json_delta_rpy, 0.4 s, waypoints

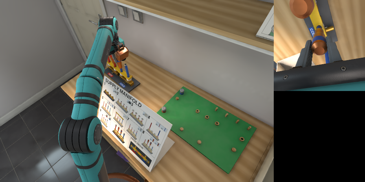R 613 538 196, 1 0 -100, 100 -9 1, 29. Base. Camera 269 -177 833, 32 54 -78, 76 -64 -13

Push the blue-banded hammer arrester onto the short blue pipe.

{"arm": {"position": {"x": 0.2, "y": 0.3, "z": 2.3}, "rotation": {"roll": -0.1, "pitch": 0.5, "yaw": -0.1}, "grip": 0.19}, "base": {"forward": 0.0, "left": -0.3, "turn_left": 0.0}}
